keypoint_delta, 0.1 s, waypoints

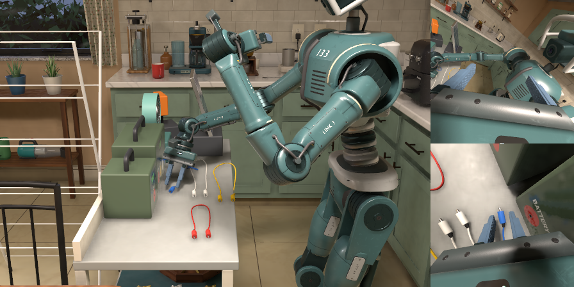R -152 663 1559, -27 89 -36, -96 -20 22, 30. L 84 159 1273, 36 13 92, 88 -38 -29, 110. Base. Camera 1494, 0 31 95, 100 0 0

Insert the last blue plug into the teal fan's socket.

R500513499500500501500500501 L500500500 B500500500
